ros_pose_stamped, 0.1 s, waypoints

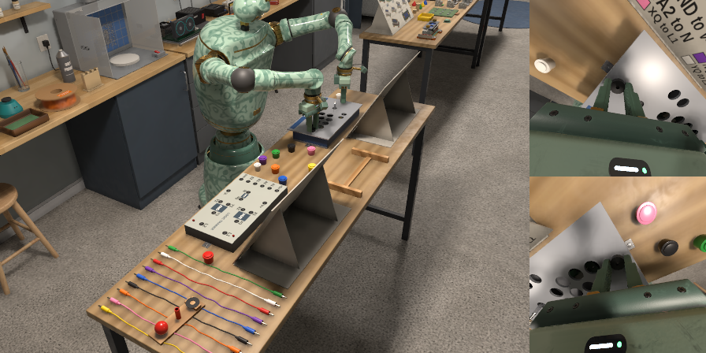R 534 -141 74, 0 0 -100, -29 -96 0, 24. L 527 158 74, -1 0 -100, 47 -88 0, 24. Base. Camera 1375 -1691 1035, -48 68 -56, 83 55 -5
right_pose: {position: {x: 0.5343, y: -0.1414, z: 0.0740}, orientation: {x: -0.989, y: 0.147, z: 0.000, w: 0.000}}
right_gripper: {position: 0.0236}
left_pose: {position: {x: 0.5273, y: 0.1584, z: 0.0740}, orientation: {x: -0.970, y: -0.241, z: 0.005, w: 0.000}}
left_gripper: {position: 0.0236}
base: {forward: 0.0000, left: 0.0000, turn_left: 0.000}

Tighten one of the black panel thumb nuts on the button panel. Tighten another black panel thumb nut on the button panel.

right_pose: {position: {x: 0.5350, y: -0.1406, z: 0.0738}, orientation: {x: -0.936, y: 0.353, z: 0.000, w: 0.000}}
right_gripper: {position: 0.0000}
left_pose: {position: {x: 0.5270, y: 0.1585, z: 0.0745}, orientation: {x: -0.999, y: -0.032, z: 0.003, w: -0.002}}
left_gripper: {position: 0.0000}
base: {forward: 0.0001, left: 0.0003, turn_left: -0.001}
